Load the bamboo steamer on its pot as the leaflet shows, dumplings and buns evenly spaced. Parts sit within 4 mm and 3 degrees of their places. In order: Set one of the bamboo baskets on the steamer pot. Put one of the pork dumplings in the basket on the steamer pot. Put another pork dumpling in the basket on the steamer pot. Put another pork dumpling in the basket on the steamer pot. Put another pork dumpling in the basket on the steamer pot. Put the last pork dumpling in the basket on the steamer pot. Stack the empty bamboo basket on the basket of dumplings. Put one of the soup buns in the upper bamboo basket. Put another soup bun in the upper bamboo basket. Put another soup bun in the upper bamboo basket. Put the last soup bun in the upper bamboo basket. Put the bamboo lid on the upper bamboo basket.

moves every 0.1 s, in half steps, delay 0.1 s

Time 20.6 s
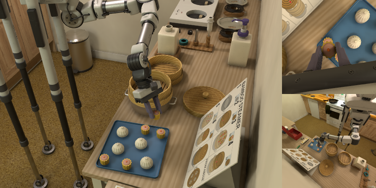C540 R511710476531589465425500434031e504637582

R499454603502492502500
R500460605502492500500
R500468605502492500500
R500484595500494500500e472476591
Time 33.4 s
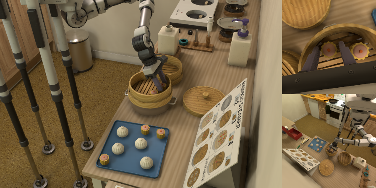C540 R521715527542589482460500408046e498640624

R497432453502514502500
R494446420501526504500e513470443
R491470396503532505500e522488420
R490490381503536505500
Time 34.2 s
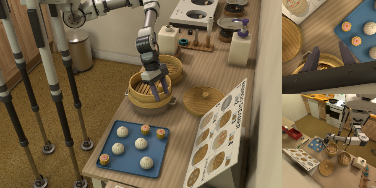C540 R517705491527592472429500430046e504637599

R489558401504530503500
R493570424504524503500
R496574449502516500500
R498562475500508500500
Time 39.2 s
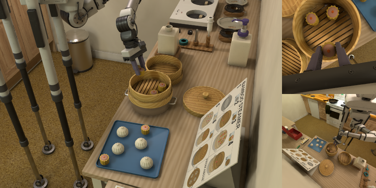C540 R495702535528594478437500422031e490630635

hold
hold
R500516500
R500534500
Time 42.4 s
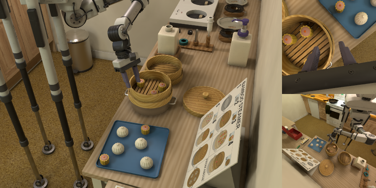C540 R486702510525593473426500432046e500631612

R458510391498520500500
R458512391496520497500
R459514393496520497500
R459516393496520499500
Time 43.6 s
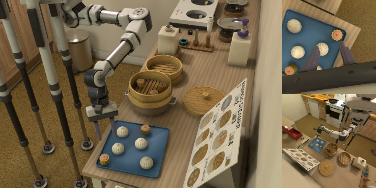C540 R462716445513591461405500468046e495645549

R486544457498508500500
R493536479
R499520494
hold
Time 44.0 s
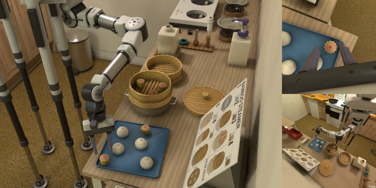C540 R460724438511591460404500473046e491652540

hold
hold
R500516498
R500534498
R498548498e495516491
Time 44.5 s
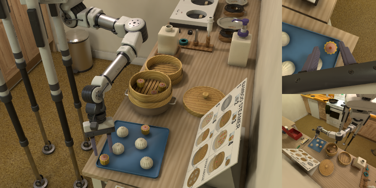C540 R460726437511591460404499472046e491653540

R500548500498500498500
R500538500
R500528502500500500500
R500514500
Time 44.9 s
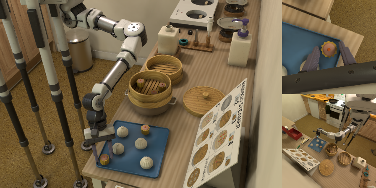C540 R459735437512590459404500473046e490657539

hold
R500502500
hold
hold
R500500500500500500484
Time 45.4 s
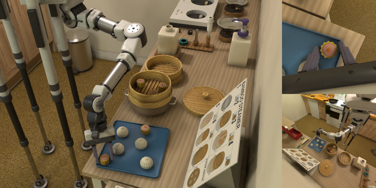C540 R460736437512591459404500473046e490658539

hold
hold
hold
hold
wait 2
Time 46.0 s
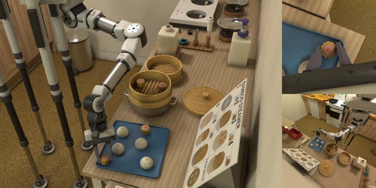C540 R460736437512591459404500472033e490658539

hold
R500484500
R502464502
R506436515500504500500
R514422530500508500500
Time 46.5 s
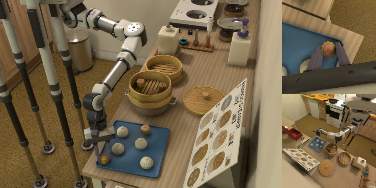C540 R460733437512591459404500473032e490656539

R524422554500512500500
R532432572500516500500
R538444585500518500500
R539452589500520500500
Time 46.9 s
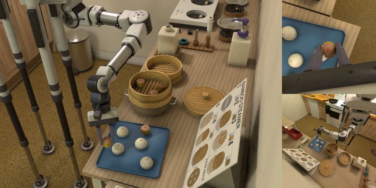C540 R464719447509591458402500480031e497647551

R541460593500522500500
R542464595500522500500
R542468595500522500500
R542472597502522500500
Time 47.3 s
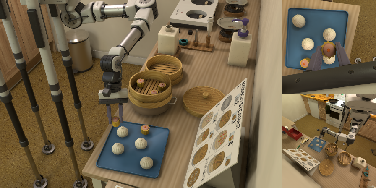C540 R472710466503590457400501495031e503642573

R542476597502522500500
R544478600502522502500
R544480598500522502500
R544482600500522500500
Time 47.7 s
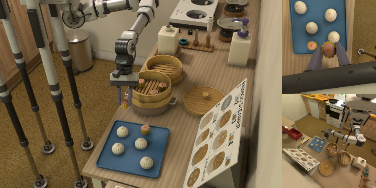C540 R479705483497591458400501508031e505640597

R544486598500522500500
R542488597500522500500
R540494587502520500500
R533498574502516500500
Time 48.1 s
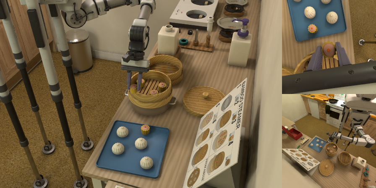C540 R488701506489590458403500525031e500643620

R523504552500512500500
R515508535500508500500
R506508517
hold
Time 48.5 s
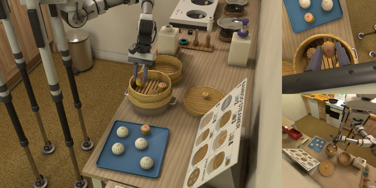C540 R493702518486590460406500534031e496646631

hold
hold
hold
R502516500
R502534500
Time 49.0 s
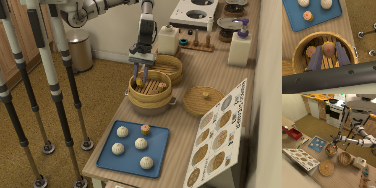C540 R494702518485591460406500534031e496646631

R500548500
R500552500
R500550500
R500542500
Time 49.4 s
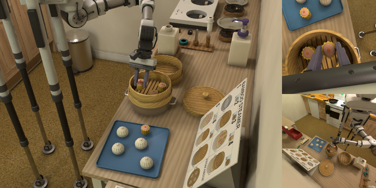C540 R494711518485591460406500534031e496650631

R500530502
R500522502
hold
R500504500
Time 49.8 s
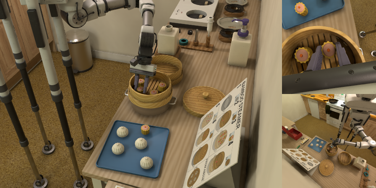C540 R494717519485591460406500534031e497653631

hold
hold
R500500500500500500515
hold
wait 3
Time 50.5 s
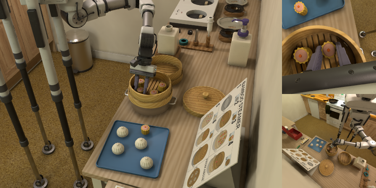C540 R494718519485591460406500534039e497654631

hold
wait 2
R500484500
R500464500
R500436500
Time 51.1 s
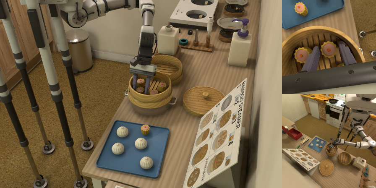C540 R494716519485590460406500534046e497653631

R501420492502498500500
R506434460504490499500
R509464425509482497500
R513496403511478496500
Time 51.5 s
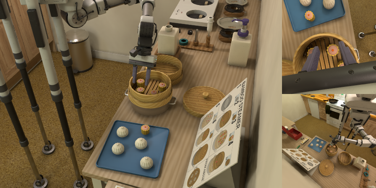C540 R494703514488591461405500530046e497646628

R511514397512476498500
R511530399512476498500
R511540402510476498500
R511552411510476498500
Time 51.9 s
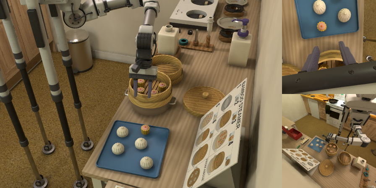C540 R497706493495595468401499514046e504640604

R510562421509478497500
R507568440506484499500
R506568460504490499500
R503556480
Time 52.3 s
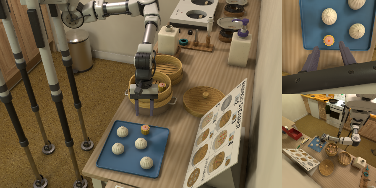C540 R499718479499596473400500501046e505643583

R501538492
R500520498
hold
hold
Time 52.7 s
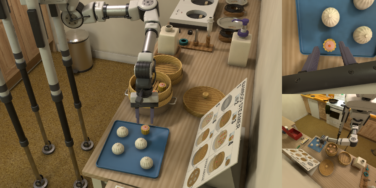C540 R499725477500596474400500500046e505647579

hold
R502516500
R502534500
R500548500
R500548498
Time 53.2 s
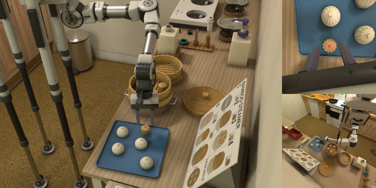C540 R499728477500597474400500500046e505649579

R500540500
R500528500
hold
R500504500
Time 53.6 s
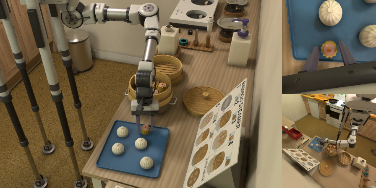C540 R499736477500596474400500500046e505653578

hold
R500500500
hold
R500500500500500500484
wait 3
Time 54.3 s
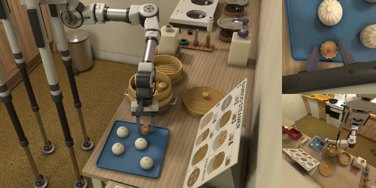C540 R499737477500596474400500500039e505654577

hold
hold
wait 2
R500484500
R500464500
